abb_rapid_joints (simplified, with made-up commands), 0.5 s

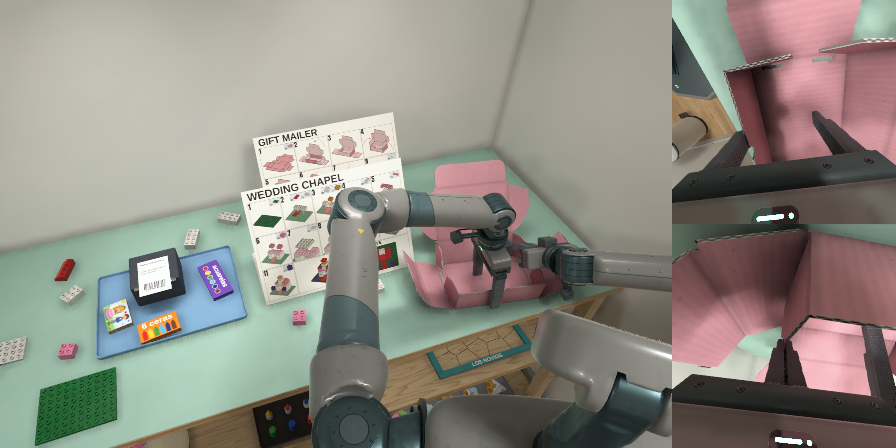R joints 91 40 -113 108 24 -48 88, 762 -151 49, 77 23 -59, -28 96 0, 2. L joints 93 10 -104 82 99 -70 -3, 629 -56 19, -3 -13 -99, 96 28 -6, 104. Torso joints 601. Base. Camera -167 222 987, 71 10 -70, 13 -99 -1
T_ROB_R: MoveAbsJ [91.2,39.6,-113.1,108.1,23.5,-48.0,87.5], v10, fine, tool0;
T_ROB_R: g_MoveTo 2.2;
T_ROB_L: MoveAbsJ [93.0,9.7,-104.1,82.2,98.6,-70.4,-2.8], v10, fine, tool0;
T_ROB_L: g_MoveTo 103.6;
Set_torso [601.3];
Set_base [0.0,0.0,0.0];

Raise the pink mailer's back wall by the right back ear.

T_ROB_R: MoveAbsJ [91.1,39.4,-113.0,107.6,23.8,-47.9,87.4], v10, fine, tool0;
T_ROB_R: g_MoveTo 42.2;
T_ROB_L: MoveAbsJ [91.6,9.5,-103.9,80.4,100.0,-70.5,-4.9], v20, fine, tool0;
T_ROB_L: g_MoveTo 103.9;
Set_base [-0.1,0.1,0.0];
